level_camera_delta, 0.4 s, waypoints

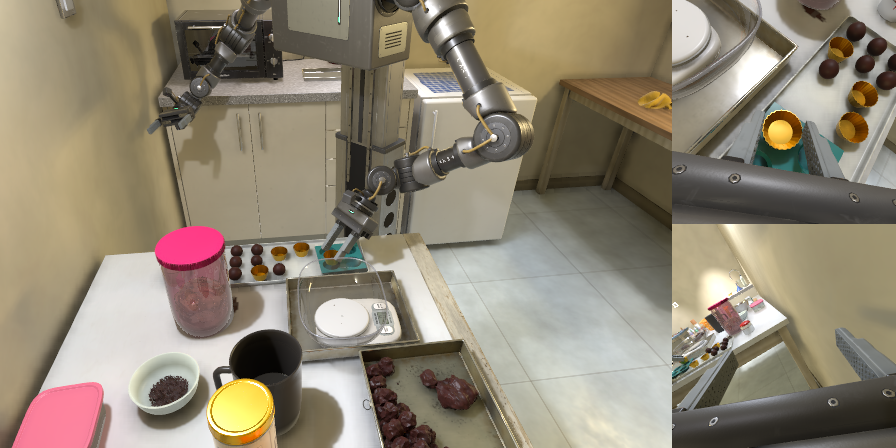R -577 556 1459, -12 7 -99, -96 23 14, 110. L -1 653 884, -55 73 -40, -59 0 81, 43. Base. Camera 711, 1 54 84, 100 -1 0

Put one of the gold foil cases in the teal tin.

R500500500 L499518500500499500499 B500500500
